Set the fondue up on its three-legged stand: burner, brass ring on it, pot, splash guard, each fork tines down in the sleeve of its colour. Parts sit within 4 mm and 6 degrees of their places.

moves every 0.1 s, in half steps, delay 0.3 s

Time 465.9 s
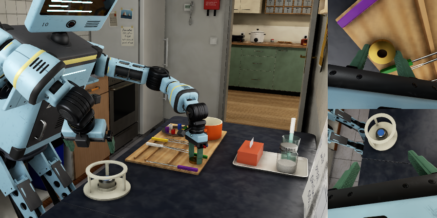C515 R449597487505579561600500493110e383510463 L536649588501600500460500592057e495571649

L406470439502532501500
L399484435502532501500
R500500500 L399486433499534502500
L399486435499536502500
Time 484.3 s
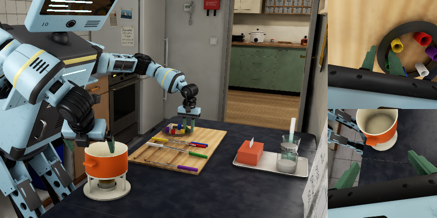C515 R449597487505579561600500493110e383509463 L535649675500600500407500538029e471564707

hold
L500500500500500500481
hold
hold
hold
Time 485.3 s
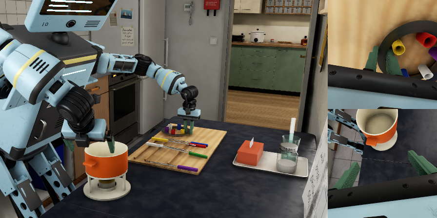C515 R449597487505579561600500493110e383509463 L536651675500600500407500538020e472565707

L484400466
L472410437500502500500e499472504
L458436412e508476494
L451458397
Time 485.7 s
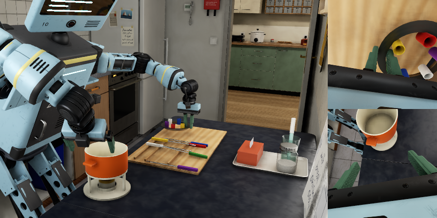C515 R449597487505579561600500493110e383509463 L535640674501600500407501538020e469562709

L448474390501502503500
L449480388
L449480388499502502500
L447480389
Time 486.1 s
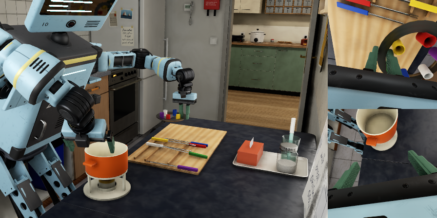C515 R449597487505579561600500493110e383510463 L527625656501600500408501538020e470557709

L448480390e543492442
L448480390499502502500e547490429
L448480390e545492424
L447480387500502500500e543494417
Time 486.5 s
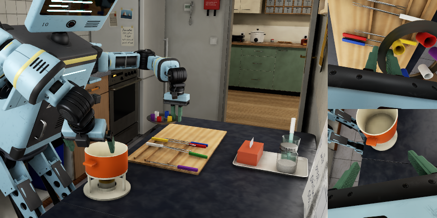C515 R449597487505579561600500493110e383509463 L516620632501600500408501539020e479557699

L449480388500502500500e539492408
L447482389499502502500e534492404
L448478390499502502500e527490400
L448480392e520492395
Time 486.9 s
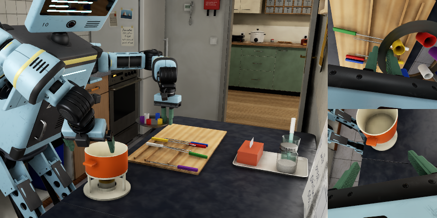C515 R449597487505579561600500493110e383509463 L505616607501600500408501540020e489555683

L447480389500502500500e513492391
L447480389e504490386
L447478389499502502500e495488387
L448480390
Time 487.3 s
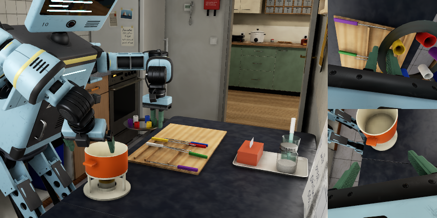C515 R449597487505579561600500493110e383509463 L493612583500600501409500541020e495553660

L448480390498502499500
L448480390
L448480392500502500500
L449482394
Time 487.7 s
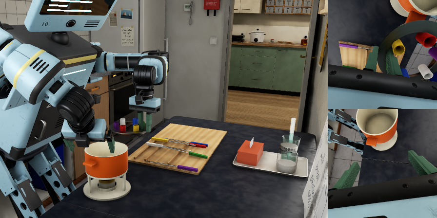C515 R449597487505579561600500493110e383509463 L482608558500600501409500542020e495551634

L453486402499502502500
L468506434
L485524466
L497522489
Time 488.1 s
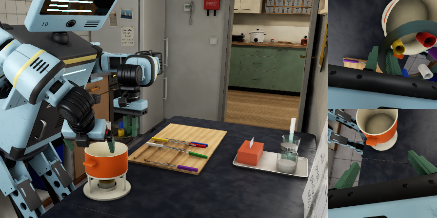C515 R449597487505579561600500493110e383509463 L471604534501600501410500543020e486549609

hold
hold
hold
L498516499502504501500
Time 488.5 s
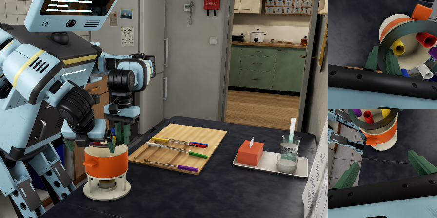C515 R449597487505579561600500493110e383509463 L466607524500600500410500544020e481551600

L499532497504506499500
L499534497
L498526499
L499520502
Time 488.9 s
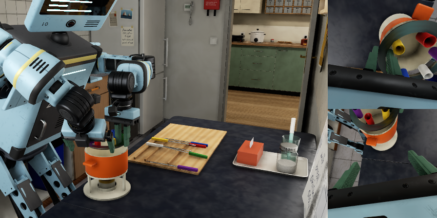C515 R449597487505579561600500493110e383509463 L466609524501600501411500546020e480552600

L500516500499500502500
L500510500
hold
hold
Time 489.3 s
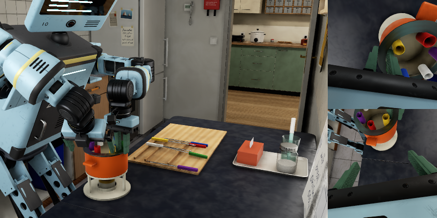C515 R449597487505579561600500493110e383509463 L466615524501600502411500546020e480555598

L500502500500500500510
L500502500500500500509
L500502500
hold
hold
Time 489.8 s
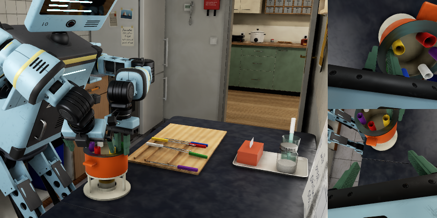C515 R449597487505579561600500493110e383509463 L466616523501600501411500546029e480556599

hold
R499492502504500499500 L500474500
R500484506511500497500 L501448504500502500500
R500476508520500498500 L504430526500514500500
R497474510525500500500 L513430552501526498500
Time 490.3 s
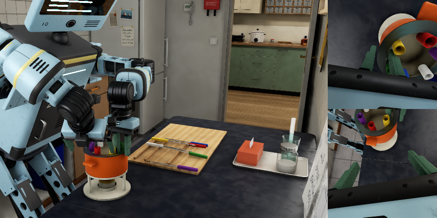C515 R449597487505579562600500493110e383509463 L466616524500600502411500546029e480556599

R498472512528500498500 L521466582501534498500
R501472511528500498500 L527512603502540501500
R499474510526498498500 L528536613502546501500
R500474508521500498500 L528542613502550501500
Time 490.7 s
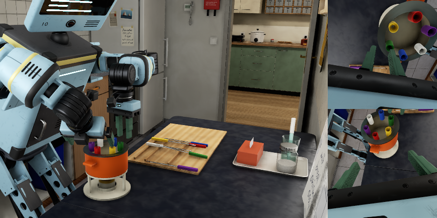C515 R449591489506568573600500492110e381513460 L468601531502600501418501558029e483549604

R498480506515500498500 L526542613502550501500e531516610
R499488504509500499500 L526542613503552499500
L528540613501554498500
L528540613503554499500
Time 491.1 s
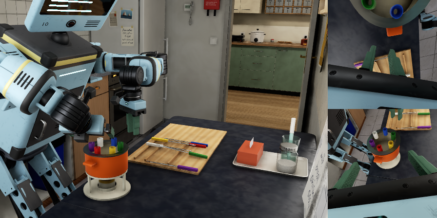C515 R448586491506554584600500493110e379518457 L474609556502600501444501583029e493552627

L528540613503552499500
R500500500 L526540611502552501500
L526540611502550501500e474510618
L528540613503546499500e464506616
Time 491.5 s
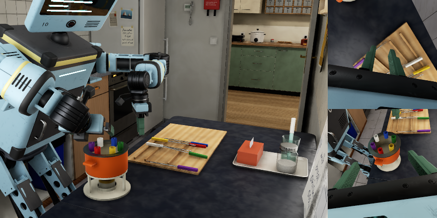C515 R448585491507551586600500493110e378519456 L479617581503600500481501598029e496556653

L526540611501542498500e454506614
L526538606500538500500
L521532588503530499500
L514522561503518499500
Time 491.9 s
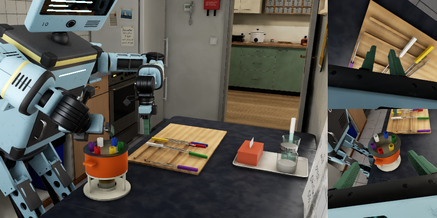C515 R448585491507551585600499493110e378519456 L485626606503600499517500598029e490558679

L507512531502510501500
L503504509
hold
hold
